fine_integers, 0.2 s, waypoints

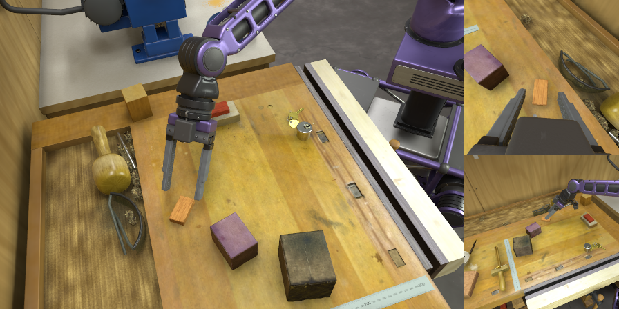R 344 742 52, -9 62 -78, 99 15 0, 56. Camera 44 1041 649, 33 -54 -78, -88 -47 -5
34398,74175,5194,-16760,-19395,-5885,5587

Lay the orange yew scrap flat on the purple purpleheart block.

34214,74934,3848,-16722,-19421,-5873,5587
